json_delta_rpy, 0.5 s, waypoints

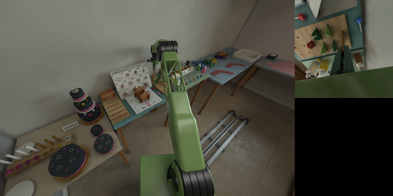R 1126 31 1004, 0 0 -100, 86 51 0, 5. Base. Camera 21 189 1632, 70 -5 -71, -7 -100 0

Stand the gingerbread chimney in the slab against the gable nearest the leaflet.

{"arm": {"position": {"x": -10.6, "y": -1.3, "z": 58.9}, "grip": 0.00}, "base": {"forward": 0.0, "left": -0.1, "turn_left": 0.0}}
